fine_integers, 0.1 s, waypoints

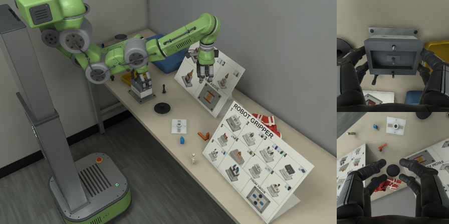R 523 -456 321, 1 0 -100, 50 87 0, 25, tips 18 -20 146, 18 21 146, -18 21 146, -18 -20 146. L 431 -50 87, -1 0 -100, 0 100 0, 98, tips 18 58 148, 18 -56 147, -18 -56 147, -18 58 147. Base. Camera -256 -1252 1124, 43 60 -68, 81 -59 -1
52255,-45571,32130,8080,30270,24,2506,1845,-2024,14642,1842,2083,14644,-1842,2075,14627,-1842,-2033,14634,43149,-5017,8683,-71,-31321,5,9821,1839,5836,14765,1842,-5585,14715,-1842,-5591,14706,-1842,5793,14677,0,0,0

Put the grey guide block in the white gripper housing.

52245,-45558,32145,7978,30303,-22,2558,1845,-2022,14646,1842,2145,14613,-1842,2084,14622,-1842,-1991,14627,43224,-4979,8614,-128,-31277,-5,8676,1840,5640,14814,1842,-5240,14764,-1842,-5244,14755,-1842,5398,14725,63,0,-7
